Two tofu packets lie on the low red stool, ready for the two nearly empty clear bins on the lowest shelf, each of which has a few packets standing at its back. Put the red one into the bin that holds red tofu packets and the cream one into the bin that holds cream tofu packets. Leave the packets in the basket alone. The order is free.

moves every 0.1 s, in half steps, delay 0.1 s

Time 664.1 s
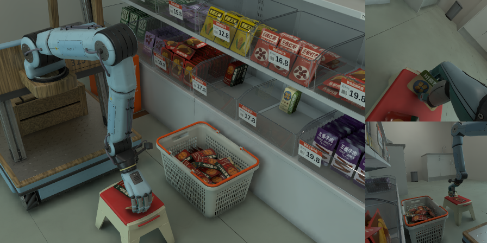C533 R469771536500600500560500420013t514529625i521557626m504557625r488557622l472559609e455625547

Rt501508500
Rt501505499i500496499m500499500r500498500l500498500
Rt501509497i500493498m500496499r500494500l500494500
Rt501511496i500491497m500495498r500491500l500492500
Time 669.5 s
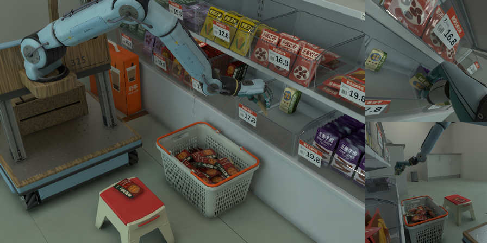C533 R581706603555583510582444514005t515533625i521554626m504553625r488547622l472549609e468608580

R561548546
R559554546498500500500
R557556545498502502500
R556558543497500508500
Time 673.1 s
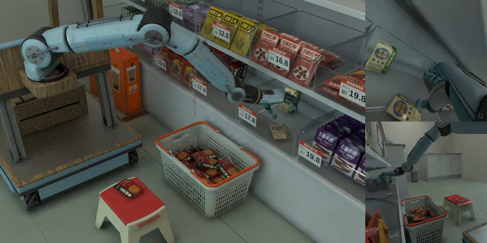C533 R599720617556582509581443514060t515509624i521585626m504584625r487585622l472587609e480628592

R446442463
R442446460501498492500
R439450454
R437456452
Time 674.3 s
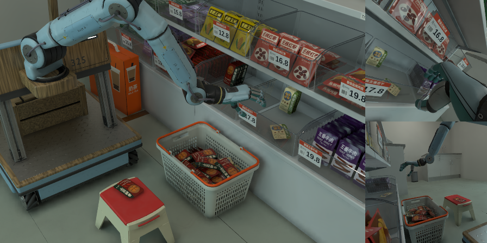C533 R560705590558581513579441517063t515508624i521586626m504585625r487586622l472588609e458601569

R383538456493478523500i500503500
R381542460493476523500l500502499e454482456
R382548466493476523500i500501500r500501500l499502499
R383550468493476523500
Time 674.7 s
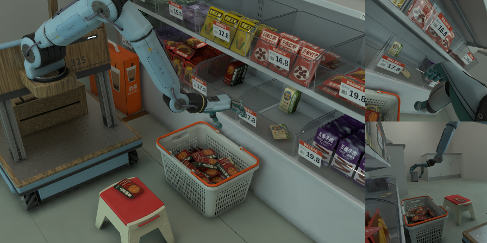C533 R539713583545588516582452530069t515505624i521589626m504589625r487589622l473590609e449597561

R383552468491478523500
R383552472491478521500l500501500
R383554474489478522500
R384556476489478522500
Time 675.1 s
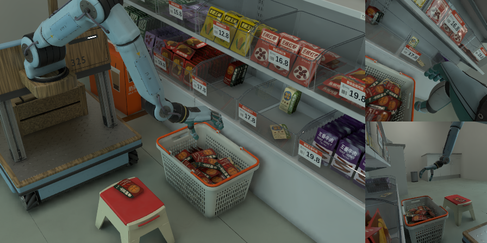C533 R519722578531594516583465543070t515504624i521589626m504589625r487590622l472592608e444597556

R384558478489478520500
R384558478489478520500
R384560478488478518500
R384560478486480518500
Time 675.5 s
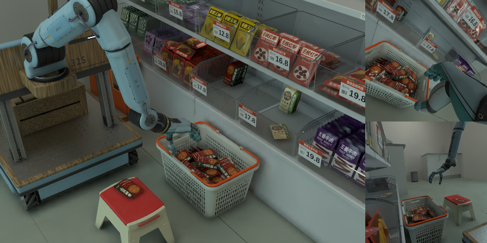C533 R496734573517598512579479557070t515504624i521589626m504589625r487590622l472592608e441598552

R384560480486480518500
R386560481488482518500
R386564479488482516500
R386564481488482514500
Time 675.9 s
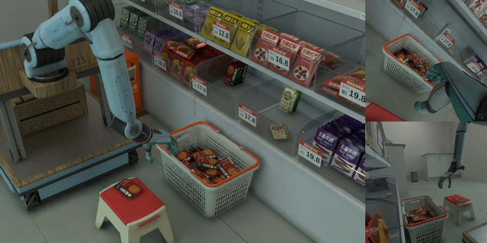C533 R478744570508599507575490566070t515504624i521589626m504589625r487590622l472592608e440602547

R390564481489484512500
R397560484491488509500
R417552483493492507500
R440538488
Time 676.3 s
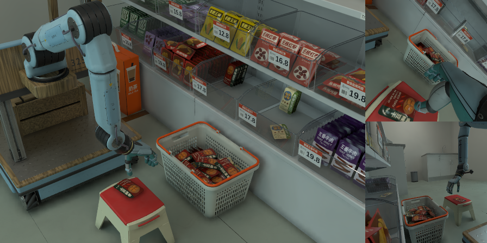C533 R460755566502600501569498572070t515504624i521589626m504589625r487590622l472592608e439609541

R465522493
hold
hold
hold
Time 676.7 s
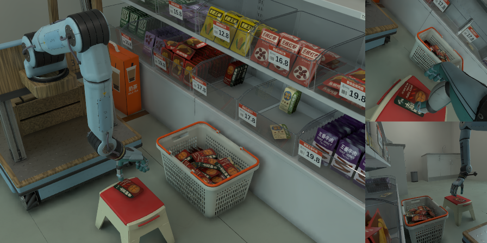C533 R456758565501600501569499573070t515504624i521589626m504589625r487590622l472592608e438612539

R498518498
R497538494500498500500
R495556495
R497560496
R498552498
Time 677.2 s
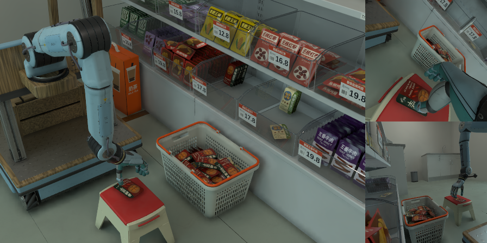C533 R455764564501600501568499573070t515504624i521589626m504589625r487590622l472592608e439620535

R500538500
R500520500498500500500
hold
hold
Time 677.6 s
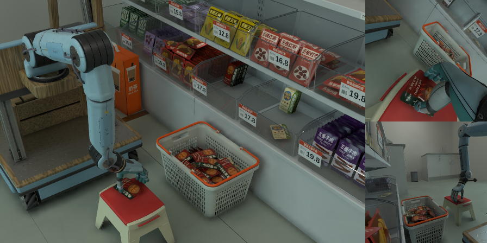C533 R455771564501600501568499573070t515504624i521589626m504589625r487590622l472592608e440625534

Rt500503500i500499499m500498500r500499500l500496501
Rt500506500i500496500m500495500r500496500l500492501
Rt500506500i500495500
Rt500506500i500494500m500495500r500496500l500495500
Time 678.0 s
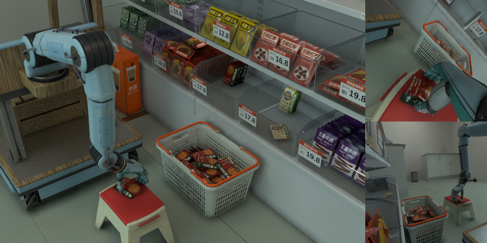C533 R455771564500600500568500573065t515507624i521587625m504586625r487588622l472586609e441625534

Rt500506500i500495500m500495500r500495500l500496500
Rt500506500i500495500m500495500r500495500l500495500
Ri500495500m500495500r500495500l500495500
Rt501506501i500495500m500495500r500495500l500495500
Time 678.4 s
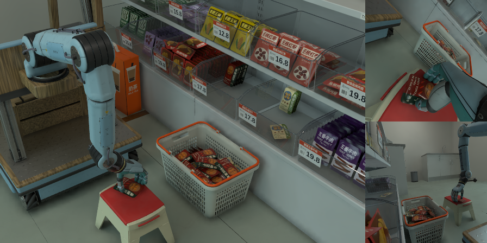C533 R455771564500600500568500573055t514511624i521580625m504580625r487582622l472580609e441625534

Ri500495500m500495500r500495500l500495500
Ri500495500m500495500r500495500l500495500
R500502502t501505500i500495500m500495500r500494500l500495500
Ri500495500m500495500r500494500l500495500
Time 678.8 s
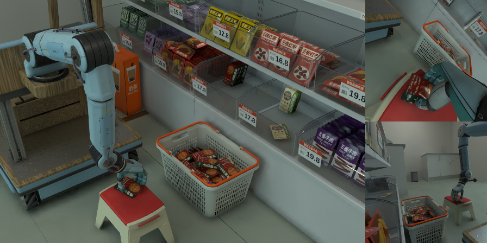C533 R455771564500600500568500573047t514512625i521574625m504575625r487577622l472574609e441624534

Rt501505500i500495500m500495500r500494500l500495500
Rt500506500i500495500m500495500r500494499l500495500
Ri500495500m500495500r500494499l501495500
Rt500507500i500495500m500495500r500494500l501494500
